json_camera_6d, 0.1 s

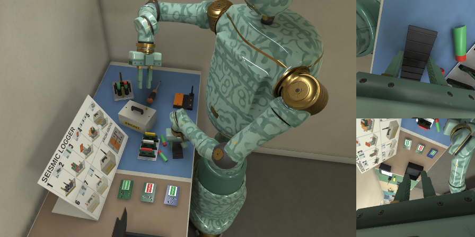R -126 -125 960, -8 95 29, 88 -8 48, 23. L -4 138 1245, -5 65 75, -100 2 -8, 50. Base. Camera 1040, 5 -66 -75
{"right": {"position": [-0.126, -0.125, 0.960], "rotation": [-0.478, -0.292, 0.828, 0.875, -0.078, 0.478], "gripper": 0.023}, "left": {"position": [-0.004, 0.138, 1.245], "rotation": [0.071, 0.756, -0.651, -0.996, 0.022, -0.083], "gripper": 0.050}, "base": [0.000, 0.000, 0.000]}

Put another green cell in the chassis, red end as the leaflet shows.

{"right": {"position": [-0.126, -0.125, 0.960], "rotation": [-0.478, -0.293, 0.828, 0.875, -0.078, 0.478], "gripper": 0.023}, "left": {"position": [0.004, 0.129, 1.253], "rotation": [-0.060, 0.752, -0.656, -0.997, -0.076, 0.004], "gripper": 0.044}, "base": [0.000, 0.000, 0.000]}
